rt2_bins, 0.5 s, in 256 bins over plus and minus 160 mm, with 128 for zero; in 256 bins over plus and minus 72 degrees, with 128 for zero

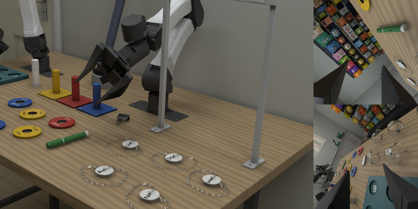R 300 -366 112, 70 66 -26, 36 -64 -68, 75. L 346 299 131, 94 0 -34, -23 75 -62, 75. Camera 1099 1150 513, -72 -60 -34, -65 76 4

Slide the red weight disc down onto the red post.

0 128 128 128 128 128 128 0 121 121 124 135 134 119 0
